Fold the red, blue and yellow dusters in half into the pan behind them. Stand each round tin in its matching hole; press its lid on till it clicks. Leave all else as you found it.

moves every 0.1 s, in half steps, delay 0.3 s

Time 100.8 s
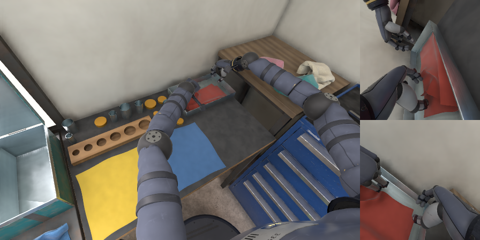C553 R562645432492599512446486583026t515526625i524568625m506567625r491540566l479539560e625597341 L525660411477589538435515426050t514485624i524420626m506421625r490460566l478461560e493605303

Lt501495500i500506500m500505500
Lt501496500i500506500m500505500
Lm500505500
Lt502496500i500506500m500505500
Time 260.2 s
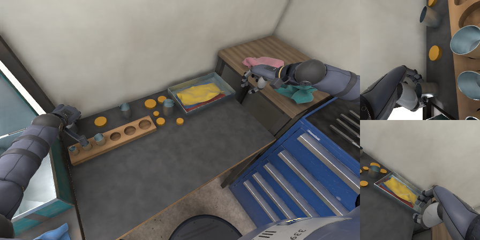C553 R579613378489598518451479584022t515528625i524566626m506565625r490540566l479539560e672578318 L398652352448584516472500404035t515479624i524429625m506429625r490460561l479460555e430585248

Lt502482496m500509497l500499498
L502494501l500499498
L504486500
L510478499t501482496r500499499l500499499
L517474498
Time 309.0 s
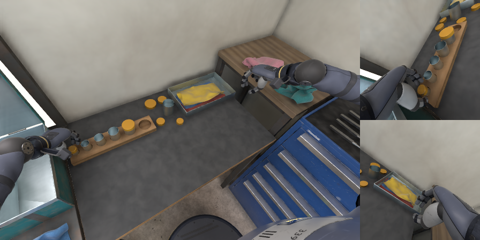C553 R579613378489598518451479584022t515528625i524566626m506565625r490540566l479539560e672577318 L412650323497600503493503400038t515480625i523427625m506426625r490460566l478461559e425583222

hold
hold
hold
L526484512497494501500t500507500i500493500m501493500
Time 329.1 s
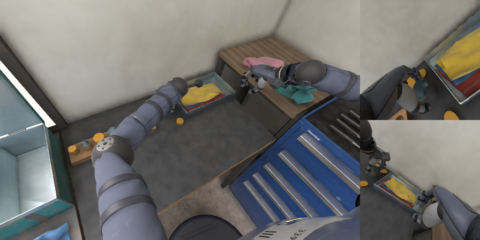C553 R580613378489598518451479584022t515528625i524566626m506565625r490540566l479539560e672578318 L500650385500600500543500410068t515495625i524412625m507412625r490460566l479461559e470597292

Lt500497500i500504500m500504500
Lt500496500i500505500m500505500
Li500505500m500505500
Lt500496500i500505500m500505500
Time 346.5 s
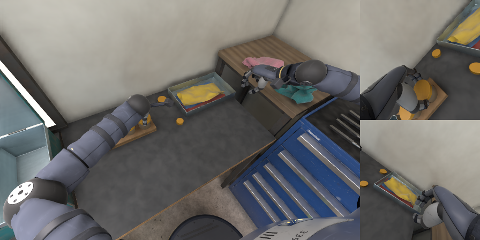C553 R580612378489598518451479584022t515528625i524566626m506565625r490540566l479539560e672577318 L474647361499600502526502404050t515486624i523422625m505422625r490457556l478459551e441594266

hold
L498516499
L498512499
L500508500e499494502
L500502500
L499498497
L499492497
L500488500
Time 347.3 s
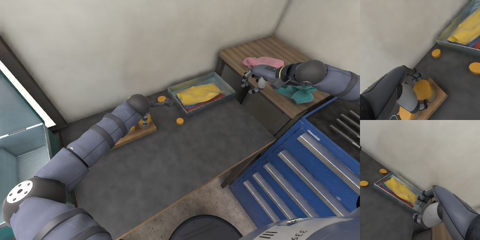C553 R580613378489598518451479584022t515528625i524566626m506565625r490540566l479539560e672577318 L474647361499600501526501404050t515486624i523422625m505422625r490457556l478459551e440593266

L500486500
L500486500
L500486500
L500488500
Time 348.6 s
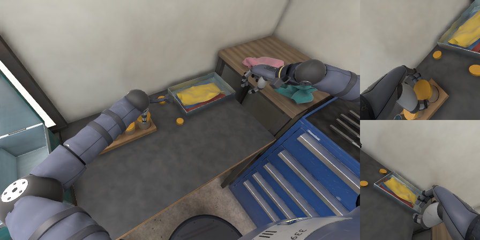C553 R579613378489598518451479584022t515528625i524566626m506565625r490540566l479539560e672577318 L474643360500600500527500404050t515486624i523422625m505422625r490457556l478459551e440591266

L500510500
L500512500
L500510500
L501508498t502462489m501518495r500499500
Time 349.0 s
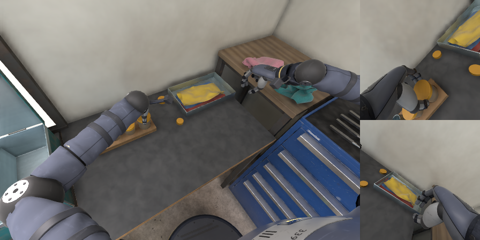C553 R579613378489598518451479584022t515528625i524566626m506565625r490540566l479539560e672577318 L474644360501600500527500404050t515486624i523422625m505422625r490457556l478459551e440592266

L501506498
hold
L500502500
hold
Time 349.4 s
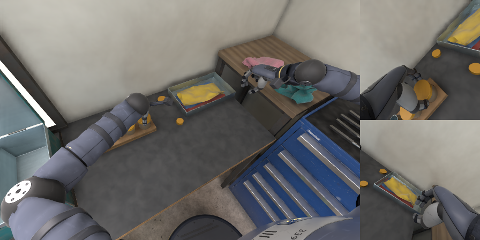C553 R579613378489598518451479584022t515528625i524566626m506565625r490540566l479539560e672577318 L474647360500600500527500404050t514486624i524422625m507421625r490457556l478459551e440593266

hold
Lt503471494i498514498m499514497
Lt501490499i499505499m500505499
Lt500501500i500499500m500499500
Lt500502500i500498500m501498500
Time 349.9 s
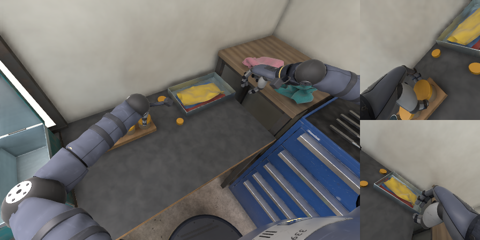C553 R580613378489598518451479584022t515528625i524566626m506565625r490540566l479539560e672577318 L474647360500600500527500404050t514486624i524422625m507421625r490457556l478459551e440593266

Lt500503500i500497500m500497500
Lt500503500i500496500m500496500
Lt501510500i500490500m500489500r500502503l500501504
Lt501507500i500493500m500492500l500501503
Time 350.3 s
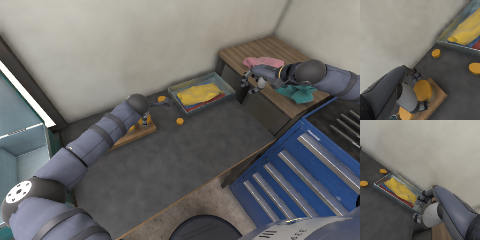C553 R580613378489598518451479584022t515528625i524566626m506565625r490540566l479539560e672577318 L474647360500600500527500404056t514489624i524419625m507419625r490457556l478459551e440593266

Lt501504500m500496500r500502507l501502506
Lr500500504l501500503
Lr500500503l500500503
Lt500499500r500500502l500500502
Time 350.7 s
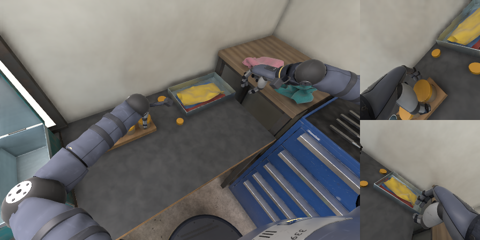C553 R579613378489598518451479584022t515528625i524566626m506565625r490540566l479539560e672577318 L474647360500600500527500404072t514497624i524411625m507410625r490459560l478460554e440593266

L500498500r500500502
L500490500r500500502
L500482500r500500502l501500501
L500474500
L500472500r500501501
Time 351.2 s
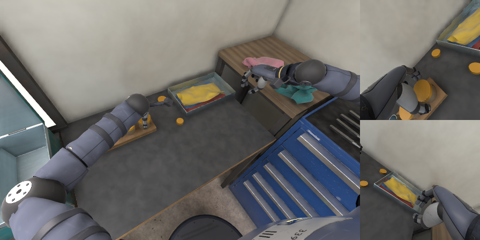C553 R579613378489598518451479584022t515528625i524566626m506565625r490540566l479539560e672577318 L474647360501600500527500404070t515496624i524411625m507410625r490459564l478460558e440593266

L500482500
hold
L500500500
hold
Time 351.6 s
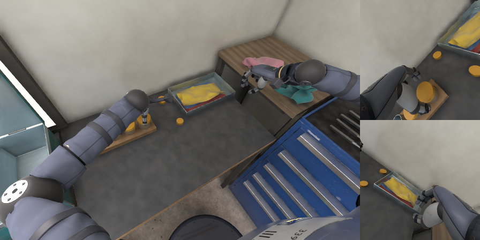C553 R580613378489598518451479584022t515528625i524566626m506565625r490540566l479539560e672577318 L474641361501600501527501404070t515496624i524411625m507410625r490459566l479460559e440591266

L501500503t500496500i500504500m500504500
L506496517t500495500i500505500m500505500
L510494535t500495500
L516494554499500497500t500493500i500503500m500503500
L520496568500502496500t500498500i500501500e539492553
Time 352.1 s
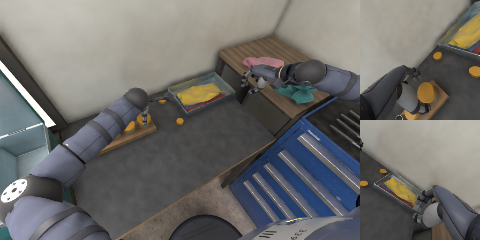C553 R579612378489598518451479584022t515528625i524566626m506565625r490540566l479539560e672577318 L474641362501600500527500404064t515493624i524414625m507414625r490460566l479460559e441591267

L523496570502502496500
L522498567504502497500t500502500
L524502561502502496500
L525506559502502496500
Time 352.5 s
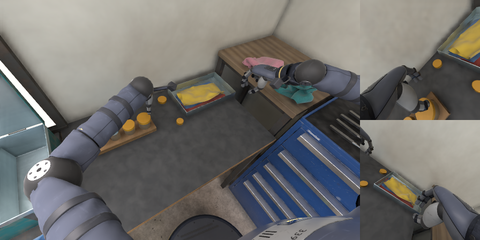C553 R580613378489598518451479584022t515528625i524566626m506565625r490540566l479539560e672577318 L479640375503600500526499403058t515489624i524416625m507416625r490460566l479460559e449590278

L525510559504504497500
L525514559502504496500
L524518556502502496500
L523522549502502496500
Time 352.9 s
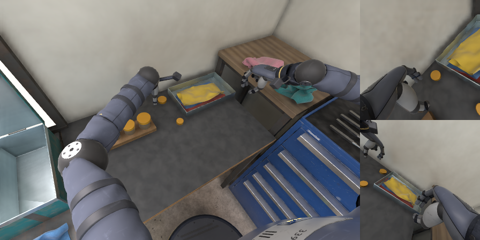C553 R579613378489598518451479584022t515528625i524566626m506565625r490540566l479539560e672577318 L484641389506600501523500403059t515490624i524416625m507416625r490460566l479460559e460591288

L519528540
L517534532503500499500
L514546521
L508554514
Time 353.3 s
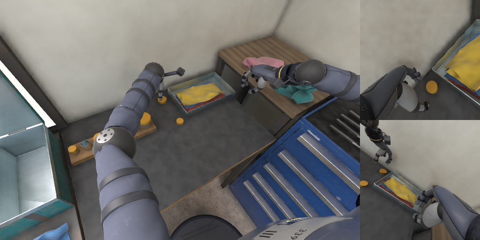C553 R580613378489598518451479584022t515528625i524566626m506565625r490540566l479539560e672577318 L489647401509600501521499402059t515490624i524416625m507416625r490460566l479460559e475591296

L502554508
L500546504
L499532502
L500518500
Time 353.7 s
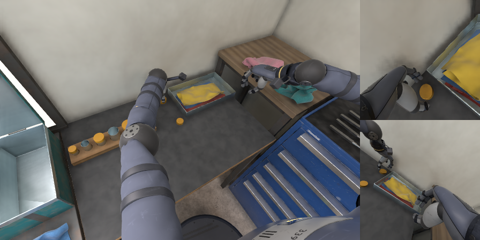C553 R579613378489598518451479584022t515528625i524566626m506565625r490540566l479539560e672577318 L491657403509600502522500402059t515490624i524416625m507416625r490460566l479460559e487593300

L498508499
hold
hold
Lm499499500
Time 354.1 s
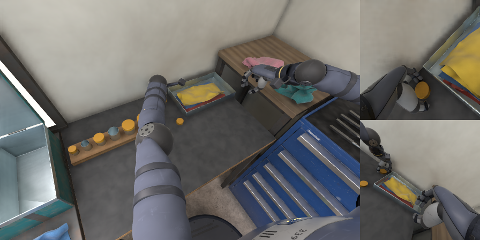C553 R580613378489598518451479584022t515528625i524566626m506565625r490540566l479539560e672577318 L491662403509600502522500402059t515490624i524416625m507416625r490460566l479460559e493594301

Lt500496500i500504500m499504500
L500500500t500495500i500505500m500505500
Lt500495500i500505500
Lt500496500i500505500m500505500
Lt500496500i500505500m500505500
Lt500496500i500505500m500505500
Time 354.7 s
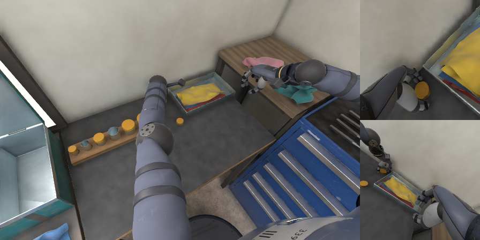C553 R580613378489598518451479584022t515528625i524566626m506565625r490540566l479539560e672577318 L491662403508600502522500402052t515487624i524420625m506420625r490460566l479460559e494594301

Lt500496500i500505500m500505500
Lt500501500i500505500m500505500
Lt500500499i500501500m500501500
Lt501491499i499503499m500503499r500500499
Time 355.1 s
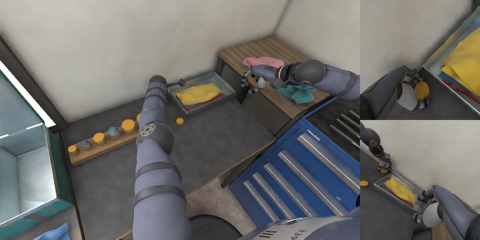C553 R580613378489598518451479584022t515528625i524566626m506565625r490540566l479539560e672577318 L491662403508600502522500402042t515483625i524426625m506425625r490460566l479460559e494594301

Lt501482497i499505499m500505498r500500497l500500498
Lt502478496i499509498m500508497
Lt501480496i499510498m500509497r500500497l501500497
Lt501480496i499511498m499511497r500500497
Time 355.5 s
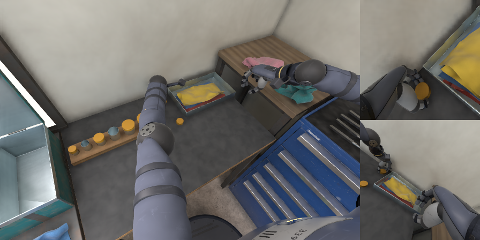C553 R580613378489598518451479584022t515528625i524566626m506565625r490540566l479539560e672577318 L491662403508600502522500402040t515482624i524427625m506426625r490460565l479460559e494594301

L500500500l501499498
Lr500500497l500500498
hold
Lm500510498r500499497l500500498
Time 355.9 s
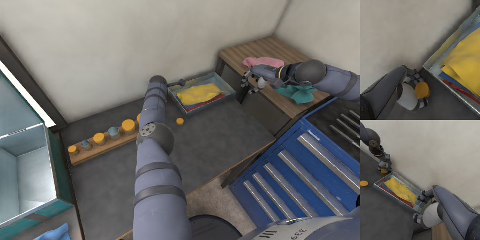C553 R580613378489598518451479584022t515528625i524566626m506565625r490540566l479539560e672577318 L491662403509600502522500402039t515481624i524428625m506427625r490460561l479460555e494594301

hold
L498498499
L498492499r500499498l500499498
L500484496
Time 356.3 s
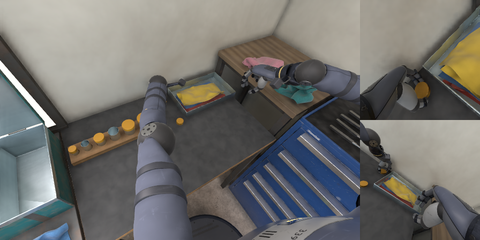C553 R580613378489598518451479584022t515528625i524566626m506565625r490540566l479539560e672577318 L491662403509600502522500402039t515481624i524428625m506427625r490459558l479460553e494594301

L499470490
L494460483r499499499l500499499
L487454474e419488474
L479452463
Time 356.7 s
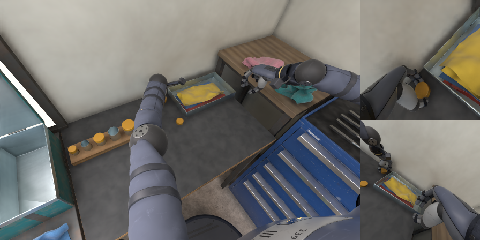C553 R580613378489598518451479584022t515528625i524566626m506565625r490540566l479539560e672577318 L490657402508600502522500402039t515481624i524428625m506427626r490459556l478459551e486595299

L468456455498498499500
L460462453
L459472455500498500500
L458480456500498500500
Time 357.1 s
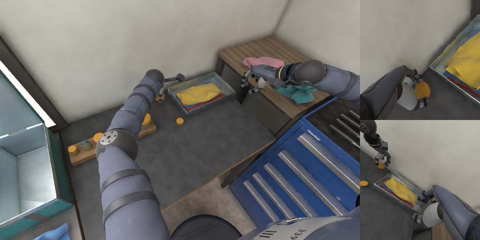C553 R580613378489598518451479584022t515528625i524566626m506565625r490540566l479539560e672577318 L486649395508600502523500403039t515481624i524428625m506427626r490458556l478458551e468593292

L455484457498498499500
L452484458498498499500
L451486457498498499500
L449488456500496500500
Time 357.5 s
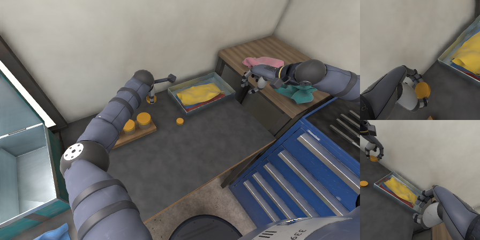C553 R580613378489598518451479584022t515528625i524566626m506565625r490540566l479539560e672577318 L477644386508600503524501403039t515481624i524428625m506427626r490458556l478458551e455592283

L447488455e455490453
L447490455498498499500e459486455
L450494454498498499500
L453496453500496500500
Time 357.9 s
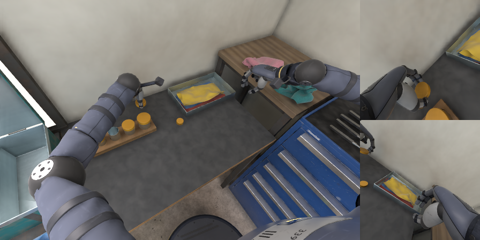C553 R579613378489598518451479584022t515528625i524566626m506565625r490540566l479539560e672577318 L466641376508600503527501404039t515481624i524428625m506427626r490458556l478458551e445591273

L456498451
L458500447500496500500
L460500444502496501500
L464500441502496501500
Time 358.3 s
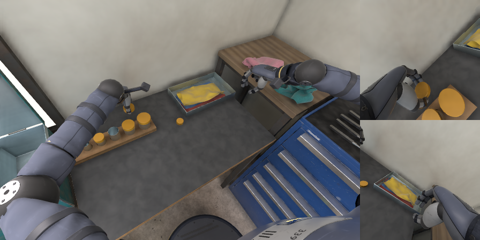C553 R579613378489598518451479584022t515528625i524566626m506565625r490540566l479539560e672578318 L454640364508600503529501404039t515481624i524428625m506427626r490458556l478458551e437590263

L471502441501498503500
L477502442501498503500
L486510447
L493518455
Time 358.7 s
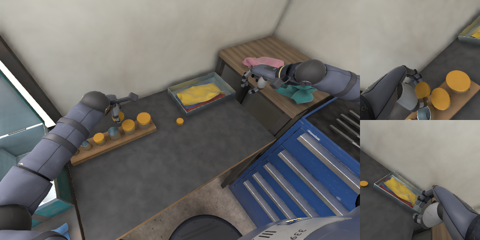C553 R579613378489598518451479584022t515528625i524566626m506565625r490540566l479539560e672578318 L447640352506600505531503405039t515481624i524428625m506427626r490458556l478458551e431589249

L498520471
L501516487
hold
hold
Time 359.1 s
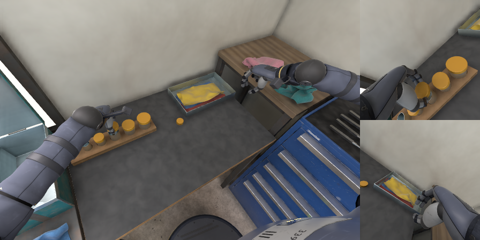C553 R579612378489598518451479584022t515528625i524566626m506565625r490540566l479539560e672578318 L445643344506600505532503405039t515481624i524428625m506427626r490458556l478458551e428588240

hold
L500500500
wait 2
L502500501499500502500
L502502501499500506500
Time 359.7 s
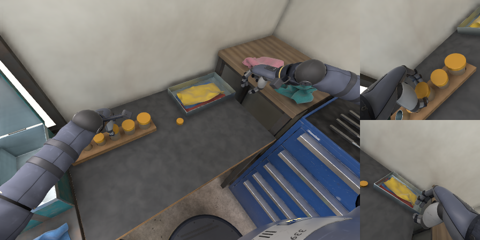C553 R579613378489598518451479584022t515528625i524566626m506565625r490540566l479539560e672578318 L445644343506600505532503405039t515481624i524428625m506427626r490458556l478458551e428589240

L500504500
L500506500t500480496m501510497r500499500
L498508499e499494502
L500510500
L500508500
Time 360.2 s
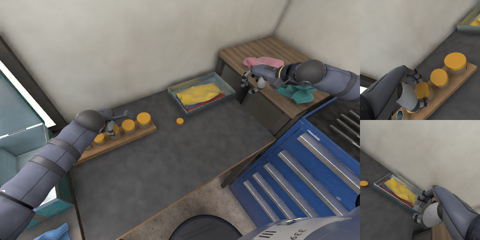C553 R580613378489598518451479584022t515528625i524566626m506565625r490540566l479539560e672578318 L446645343503600504532503405039t515481624i524428625m506427626r490458556l478458551e429589241

L500510500
L500508500
L501508498
hold
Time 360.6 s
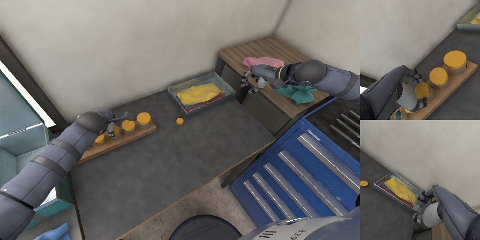C553 R579613378489598518451479584022t515528625i524566626m506565625r490540566l479539560e672577318 L445647343503600504532503405039t514481624i524428625m507427626r490457556l478458551e429589241

Lt502479496i498510498
L500500500
hold
hold
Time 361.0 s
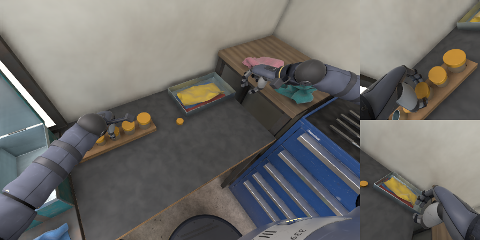C553 R579613378489598518451479584022t515528625i524566626m506565625r490540566l479539560e672577318 L446648343503600504532503405039t514481624i524428625m507427626r490457556l478458551e429589241

L500502500t504470491i498515496m499514494
L500504500t505465489i498517495m499517493
L500506500t505463488i498519495m499518493
L500508500
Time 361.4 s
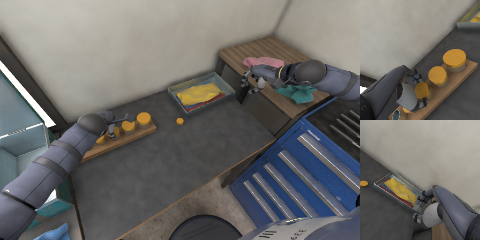C553 R579613378489598518451479584022t515528625i524566626m506565625r490540566l479539560e672577318 L445648343503600504532503405038t514481624i524428625m507427625r490457556l478458551e429589241

L500510500
L500512500
L500516500
L500518500
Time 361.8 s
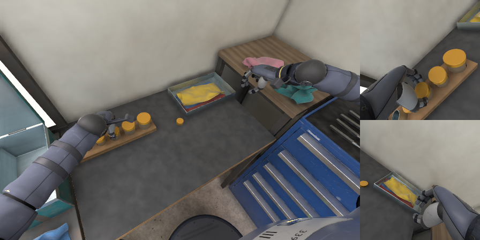C553 R580612378489598518451479584022t515528625i524566626m506565625r490540566l479539560e672577318 L446649343503600505532503405037t515481624i524429625m506427625r490457556l478458551e429590241

L498518499
L498520499
hold
hold
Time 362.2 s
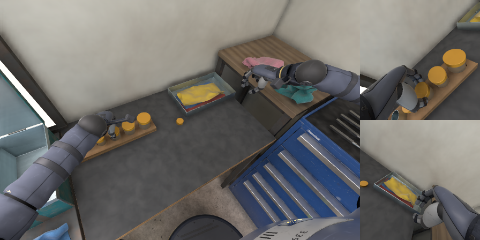C553 R580612378489598518451479584022t515528625i524566626m506565625r490540566l479539560e672577318 L446649343503600505532504405037t515481624i524429625m506427625r490457556l478458551e429590241

hold
L499516497
L499512497
L498508499
L498502499
L498498499
L500494500
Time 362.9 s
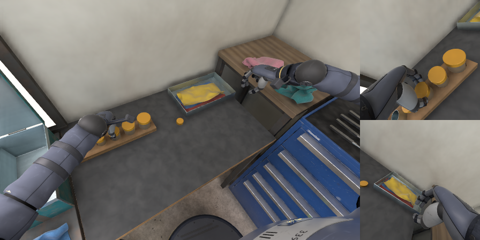C553 R580613378489598518451479584022t515528625i524566626m506565625r490540566l479539560e672578318 L446649343503600505532503405037t515481624i524429625m506427625r490457556l478458551e429590241

L500488500
L500484500
L501486498
L501488498
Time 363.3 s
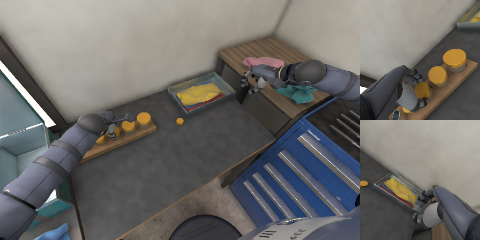C553 R579613378489598518451479584022t515528625i524566626m506565625r490540566l479539560e672577318 L445648343503600504532503405037t515481624i524429625m506428625r490457556l478458551e429589241

L500490500
L499492502
L500494500
hold
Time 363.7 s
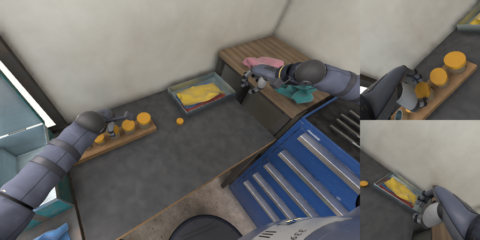C553 R579612378489598518451479584022t515528625i524566626m506565625r490540566l479539560e672577318 L446645343503600504532503405037t515481624i524429625m506428625r490457556l478458551e428588241

hold
hold
L499500502499500497500
L499502502501500494500
L499504502
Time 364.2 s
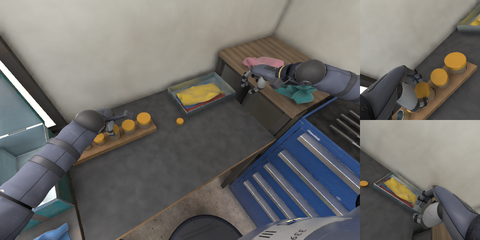C553 R579613378489598518451479584022t515528625i524566626m506565625r490540566l479539560e672577318 L445644343503600504532503405037t515481624i524429625m506428625r490457556l478458551e428588241

L498508499
L501510498
L501510498
L500510500
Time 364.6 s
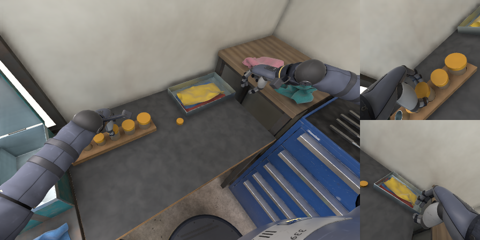C553 R579613378489598518451479584022t515528625i524566626m506565625r490540566l479539560e672577318 L445646343506600505532503405037t515481624i524429625m506428625r490457556l478458551e428589240

L500510500
L500510500
L500508500
hold
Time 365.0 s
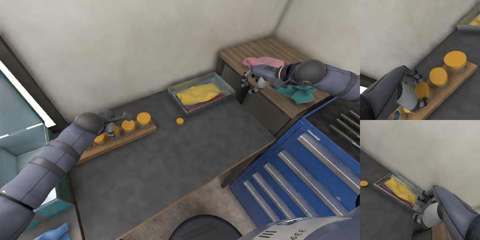C553 R579613378489598518451479584022t515528625i524566626m506565625r490540566l479539560e672577318 L445648343506600505532503405037t515481624i524429625m506428625r490457556l478458551e429590240

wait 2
Lt501481496i499510498m500509498
Lt500501500i500501500m500501500
Lt500501500i500499500m500499500
Lt500502500i500497500m500497500
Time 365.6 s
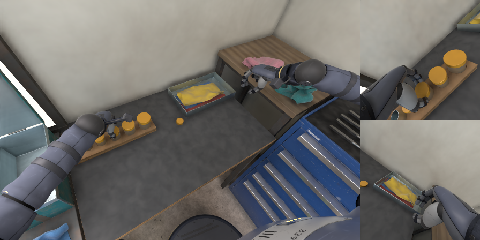C553 R579613378489598518451479584022t515528625i524566626m506565625r490540566l479539560e672577318 L445649343506600505532503405038t515481624i524429625m506427625r490457556l478458551e429590241

Lt500502500i500496500m500496500
Lt500507500i500492500m500492500r500501502l500501501
Lt500508500i499491500m500492500r501503503l501503503
Lt500505500r500502506l500501504
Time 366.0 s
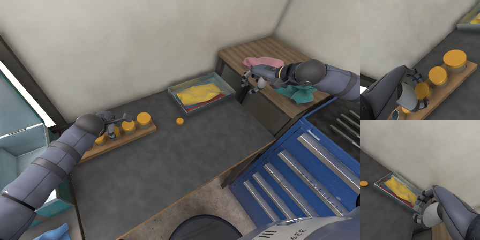C553 R579613378489598518451479584022t515528625i524566626m506565625r490540566l479539560e672577318 L445649343506600505532503405044t515484625i524426626m506424625r490457556l478458551e429590241

L500500500t500501500m500498500r500501504l501501503
Li500499500l501501506
Lr500500502
Lr500500502
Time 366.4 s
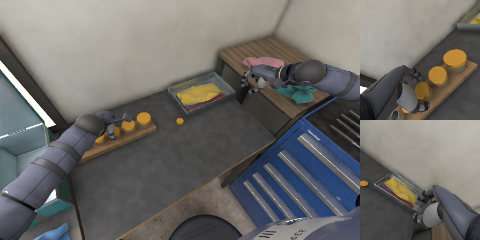C553 R579613378489598518451479584022t515528625i524566626m506565625r490540566l479539560e672577318 L445649343506600505532503405059t515491625i523417626m507417625r490460561l478460554e429590241

L500496500r500500502
L500486500r500500502
L501476498r500500502
L503466499r500500502
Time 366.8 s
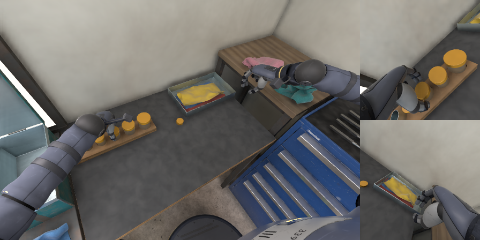C553 R579613378489598518451479584022t515528625i524566626m506565625r490540566l479539560e672577318 L445649343506600505532502405058t515490625i524417626m507417625r490460563l479461559e429590241

L503470499
L502484501
hold
L500500500
